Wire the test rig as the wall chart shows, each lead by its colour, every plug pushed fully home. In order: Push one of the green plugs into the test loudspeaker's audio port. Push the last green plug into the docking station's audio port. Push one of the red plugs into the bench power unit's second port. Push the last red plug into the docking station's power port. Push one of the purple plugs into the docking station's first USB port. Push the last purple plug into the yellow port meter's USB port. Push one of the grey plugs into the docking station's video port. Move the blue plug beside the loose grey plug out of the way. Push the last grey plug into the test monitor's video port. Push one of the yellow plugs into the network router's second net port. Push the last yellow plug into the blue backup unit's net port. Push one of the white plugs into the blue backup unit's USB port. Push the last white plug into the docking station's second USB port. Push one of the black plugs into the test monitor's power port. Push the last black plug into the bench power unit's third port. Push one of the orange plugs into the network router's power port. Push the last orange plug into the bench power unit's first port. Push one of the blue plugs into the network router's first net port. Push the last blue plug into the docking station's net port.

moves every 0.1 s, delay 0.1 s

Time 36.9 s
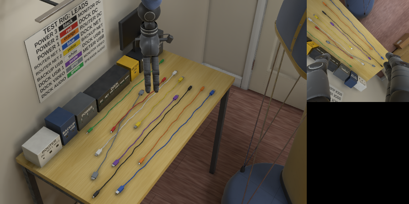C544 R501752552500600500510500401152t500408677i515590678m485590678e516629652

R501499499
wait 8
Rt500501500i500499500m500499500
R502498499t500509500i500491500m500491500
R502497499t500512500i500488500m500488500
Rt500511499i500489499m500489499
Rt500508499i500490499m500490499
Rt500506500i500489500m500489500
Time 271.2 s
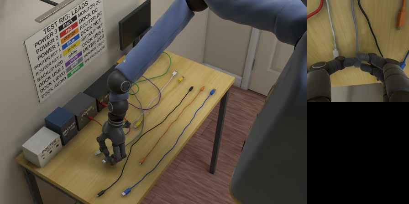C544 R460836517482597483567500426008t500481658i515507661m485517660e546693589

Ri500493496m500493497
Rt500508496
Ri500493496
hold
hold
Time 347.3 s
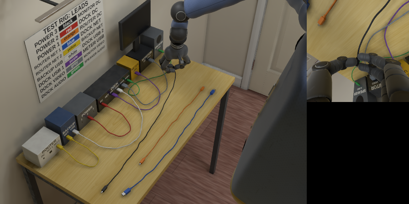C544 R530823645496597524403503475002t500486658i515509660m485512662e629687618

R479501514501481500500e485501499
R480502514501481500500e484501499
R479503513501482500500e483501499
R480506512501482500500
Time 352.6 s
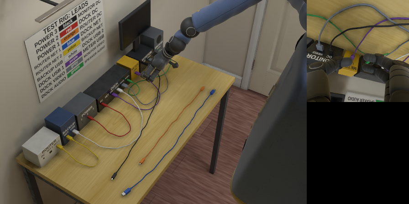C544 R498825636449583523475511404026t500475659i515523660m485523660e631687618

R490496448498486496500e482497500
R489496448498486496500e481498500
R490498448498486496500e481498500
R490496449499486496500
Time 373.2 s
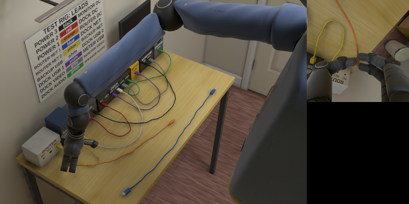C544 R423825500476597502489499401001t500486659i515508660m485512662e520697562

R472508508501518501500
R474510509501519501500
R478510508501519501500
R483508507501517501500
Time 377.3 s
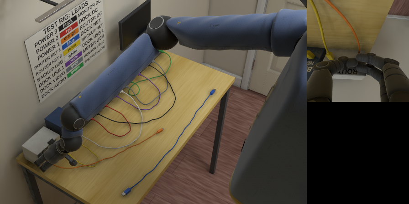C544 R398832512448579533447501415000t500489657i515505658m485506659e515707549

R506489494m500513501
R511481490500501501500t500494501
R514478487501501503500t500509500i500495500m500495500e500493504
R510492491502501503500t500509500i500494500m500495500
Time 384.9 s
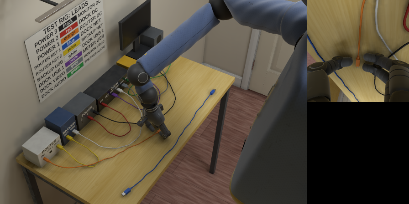C544 R511843558518597514438500578025t500476659i515523659m485523660e573709600

hold
Ri500501502
hold
Ri500502503
R501499498
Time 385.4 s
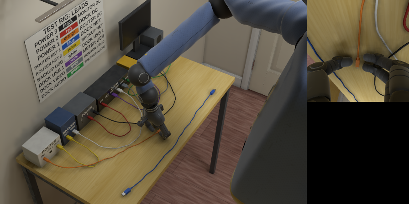C544 R511844559517598514438499578025t500476659i515522659m485523660e573708601

R501497499t500505500i500498502m500496500
R501497499i500496501m500495500
Rt500505500i500495500m500495500
Rt500503500i500495500m500495500
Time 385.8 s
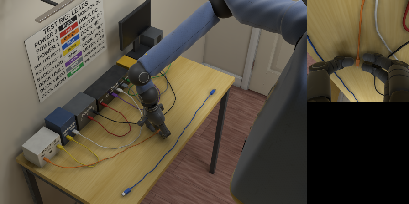C544 R511843559517597514438500578018t500480659i515520660m485519660e573708601

Rt500503500i500495500m500495500
Rt500503500i500495500m500495500
Rt500503500i500495500m500495500
Rt500504500i500495500m500495500
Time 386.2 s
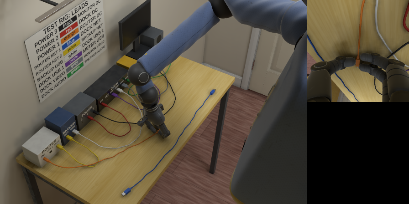C544 R511843559517597514438500578008t500483659i515514660m485514660e573708601

Rt500504500i500495500m500495500
Rt500499500i500495500m500500499
Rt500502498i500499499m500497498
Rt500505497i500497498m500495498
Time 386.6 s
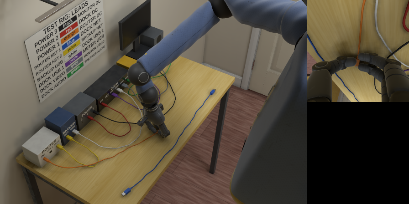C544 R511843559517597514438500578004t500484659i515509661m485512660e573708601

Rt500508496i500496497m500493497
hold
Re502505499
R500496499
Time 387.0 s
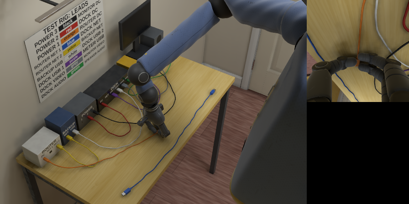C544 R511843559517597514438500578002t500486659i515509660m485512661e573708601

R501493499e506505501
R500489498e511511501
R500486498e512514500
R500486499e509508501
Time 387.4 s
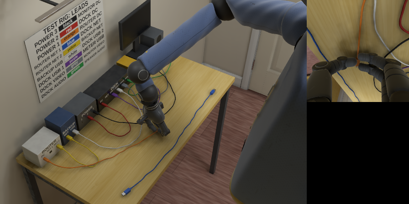C544 R511840558517598514438500578002t500486659i515509660m485512661e576710601

R500487500e506503501
R500491499
hold
hold
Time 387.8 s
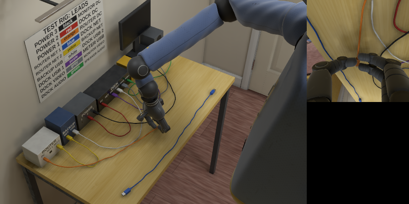C544 R511835559517598514438500578002t500486659i515509660m485512661e579712602

hold
hold
R495491497500492500500e488484501
R489484495500484499500e476467502
R483481495500481499500e469460499
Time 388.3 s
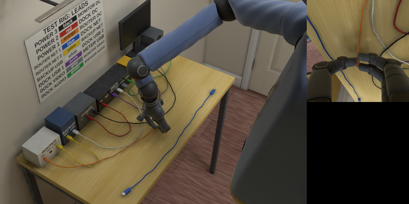C544 R510834558517597515434500575002t500486659i515509660m485512661e576709602

R479483495500481499500e468459496
R477484495500481499500e467459493
R476487495500481499500e471468491
R475489495500481500500e479482491
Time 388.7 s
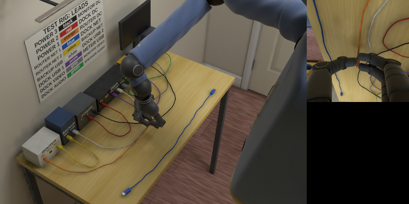C544 R501828557513597519415501553002t500486659i515509660m485512661e561691600

R474491495500481500500e484490492
R474493494500481500500
R473494494500481499500
R472495494500481499500
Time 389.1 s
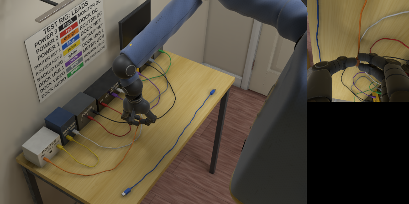C544 R489824555508597522403502526002t500486659i515509660m485512661e552685596

R473497494500481500500
R473498494500481501500
R473498495501481500500e486495490
R473499495501481500500e487499490
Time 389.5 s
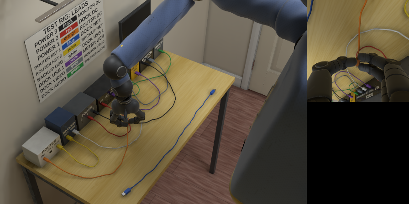C544 R476823553502597523400503497002t500486659i515509660m485512661e546683591

R473500495501481500500e492504493
R473501497500481500500e492503493
R472502498500481500500
R473503500501481501500
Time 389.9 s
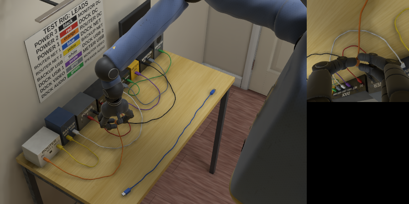C544 R464824552496597524405504468002t500486659i515509660m485512661e540683587

R474504500501480501500
R474505501500480501500
R474506504500481501500e491499492
R475508506501481500500e492500492
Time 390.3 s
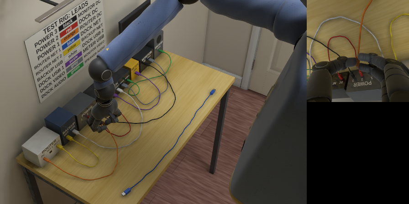C544 R452827553490597522419505441002t500486659i515509660m485512661e536683584

R477509506501481500500e494504493
R482510507501481501500e495504495
R485507506500482501500
R491505504500489501500
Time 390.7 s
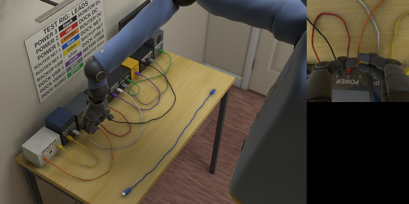C544 R441831556484597519440506420002t500486659i515509660m485512661e532682580

R495503502
hold
hold
hold
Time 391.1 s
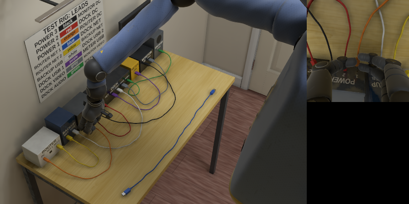C544 R438834558482597517448506415002t500486659i515509660m485512661e532683580

hold
R492499503
R485500506500500501500
R487500505
R494500503
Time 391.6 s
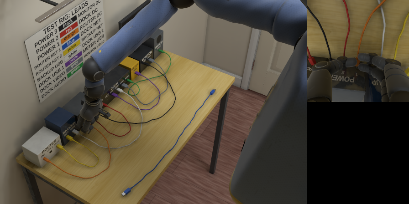C544 R435834559481597517448505415002t500486659i515509660m485512661e531684579

R497499501
R497498501i500495497m500492496e500509498
R496498501e502512499
R496499502t500507496e502512499
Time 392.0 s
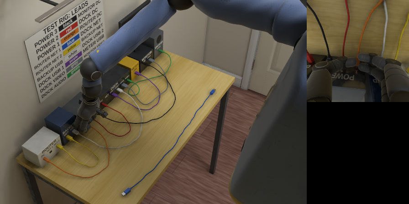C544 R433834561481597517448505415002t500486659i515509660m485512661e531685578

Re501508499
hold
hold
hold
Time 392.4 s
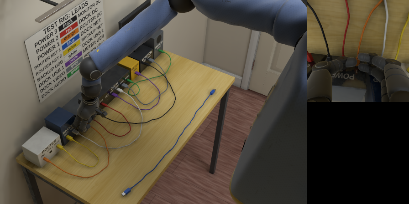C544 R432834561481597517448505415002t500486658i515509660m485512661e532688578

R497498501505500504500t500506497i500496498m500493496
R497498501509500508500t500505497i500497498
R497497501510500510500i500497499m500494497
R496496502510500511500
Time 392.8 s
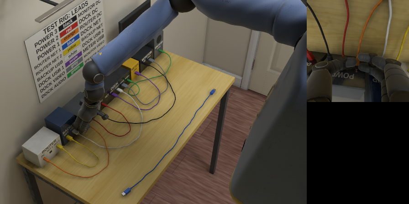C544 R432834561474593525448508415002t500486658i515509659m485512661e532688579

R495496502510500511500t500504498
R495496502509500511500i500498500
R495496502508500511500
R495497503507500511500
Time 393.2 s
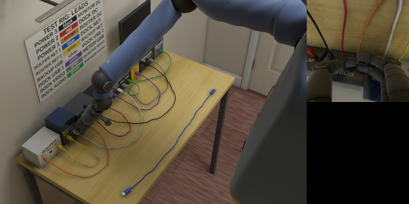C544 R431833562460584537447512416000t500486659i515508658m485508659e534689580

R495497503505500508500e505507503
Re503504502
hold
hold
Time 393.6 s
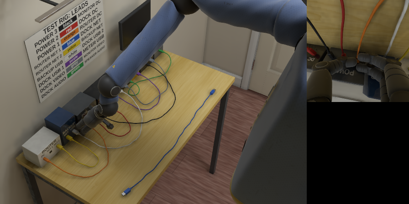C544 R431833562454578541446512417000t500486659i515508657m485506659e535691581

R498497501t500507496i500496500m500497499
R502497498t500509495i500494499m500496498
R503497497500500500500t500505496i500499500m500501499
R504495497t500495499i500508501m500512502
R505492496t500489501i500514501m500518503
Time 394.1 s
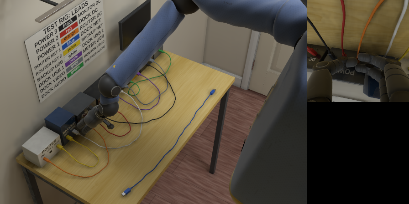C544 R431833562454578541446512417000t500487659i515509659m485504657e536691582

R507489493500499500500t500488502i500513501m500516502
R512488486499493498500t500492501m500509501e510492511
R518487479497486497500i500503500e522494520
R522487473496483496500e523491521
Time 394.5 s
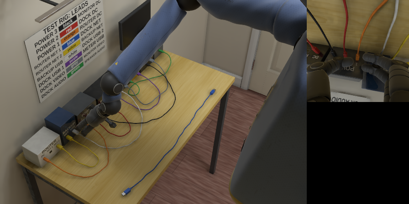C544 R434829558453579539450512414023t500476659i515522660m485522660e539688585

R524488467497483496500e515487515
R524490463497483496500e512488512
R525493462497483495500e519502514
R524494462497482495500e518505512
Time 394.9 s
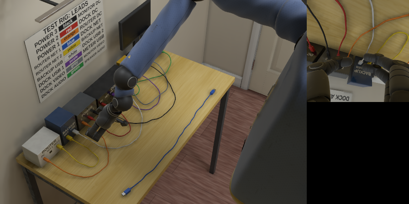C544 R444825544450583522474510404025t500475659i515523660m485523660e546683592

R524496463497482495500e510499507
R524497462498483495500e502495502
R524498462498483495500e499494500
R523498462498482494500e496493498
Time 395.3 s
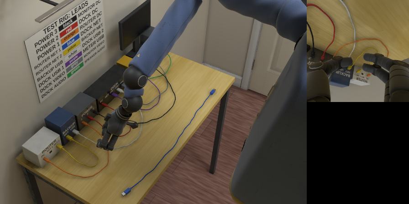C544 R455823528452588507500508400025t500475659i515523660m485523660e550683595

R523499462499482494500e493494496
R522500461499483494500e490495494
R523502461500483494500e495507496
R523502462500483494500e499517496
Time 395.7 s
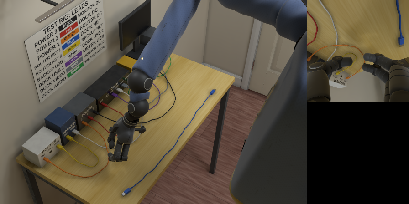C544 R465824511459591494527505404025t500475659i515523660m485523660e547680593

R523504462500483494500e492511492
R522506463501482495500
R521508463502482495500
R518510468502483494500
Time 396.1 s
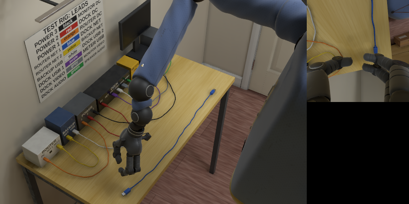C544 R475826494470594485552503415025t500475659i515523660m485523660e542684589

R514510475502484495500e480500482
R510509484502486496500
R506506490501490497500
R503503495500495498500
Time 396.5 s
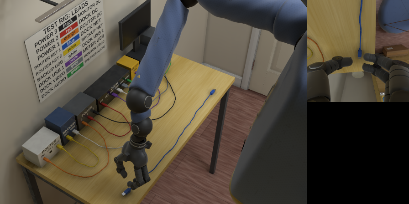C544 R481831483481596482571501430025t500475659i515523660m485523660e534685581

hold
hold
hold
hold
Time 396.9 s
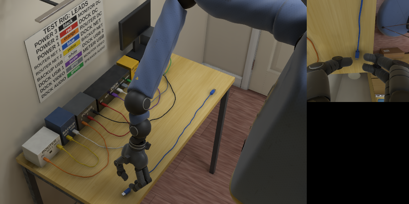C544 R482832482483597481574500433025t500475659i515523660m485523660e533685580

R500499499
hold
R500499499
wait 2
R498514497501502500500
R496527496501503500500
R497525497
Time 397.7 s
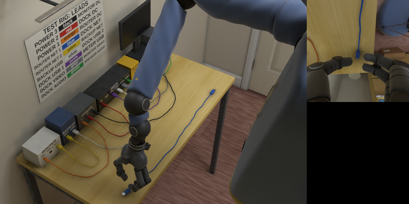C544 R481834482483597482573500432025t500475659i515523660m485523660e532687579

R499515499e507520501
R501507499e510518504
R502503499e509515504
Re506508503
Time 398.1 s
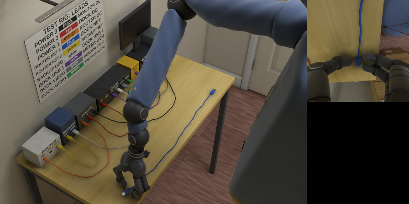C544 R481842482483597482572500431025t500475659i515523660m485523660e534696578

hold
hold
R500500498t500506500i500496500m500496500
Rt500507500i500495500m500495500
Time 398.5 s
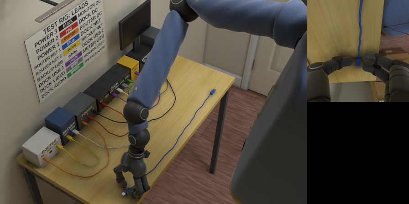C544 R480843482483597482572500431025t500475659i515523660m485523660e535698578

Rm500495500
Rt500504500i500495500m500495500
Ri500495500m500495500
Rt500503500i500495500m500495500
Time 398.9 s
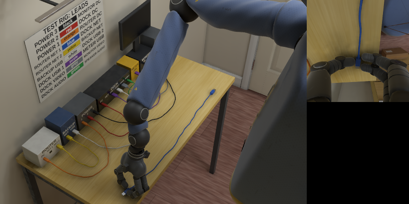C544 R480843482483597482572500431013t500482659i515518660m485517660e535698578

Rt500503500i500495500m500495500
Rt500501500i500495500m500500499
Rt500499499i500495500m500501499
Ri500495500
